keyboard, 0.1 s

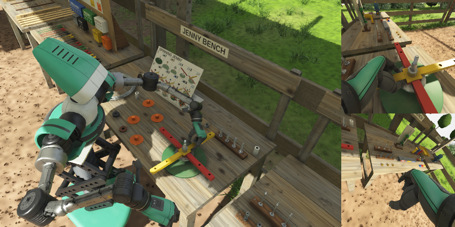R -21 797 368, 0 100 0, 100 0 -9, 42, tips 15 7 125, 15 86 125, 6 43 74, -10 41 65, -21 39 59. L 111 1009 849, -43 81 -39, -63 4 78, 10, tips 17 -28 124, 17 -62 125, 7 -45 63, -10 -43 56, -22 -41 51. Base. Camera 1081, 0 67 74, 100 0 0

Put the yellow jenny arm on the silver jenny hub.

R> x1 L> x10 thumb -2 13 3 index -1 -13 4
